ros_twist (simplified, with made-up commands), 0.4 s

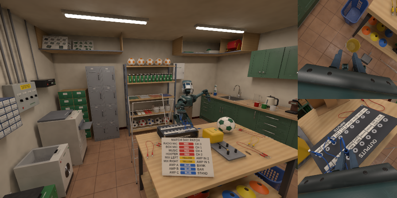R 423 -852 198, 33 -64 -70, -89 -45 -1, 13. L 407 203 239, 43 -4 -90, -9 -100 0, 32. Base. Camera 1275 -2275 862, -70 67 -23, 70 72 -1

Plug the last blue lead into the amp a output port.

right_twist: {linear: {x: 0.027, y: -0.003, z: -0.049}, angular: {x: 0.00, y: 0.00, z: 0.00}}
right_gripper: {position: 0.000}
left_twist: {linear: {x: 0.000, y: 0.000, z: 0.000}, angular: {x: 0.00, y: 0.00, z: 0.00}}
left_gripper: {position: 0.032}
cmd_vel: {linear: {x: 0.000, y: 0.000}, angular: {z: 0.000}}
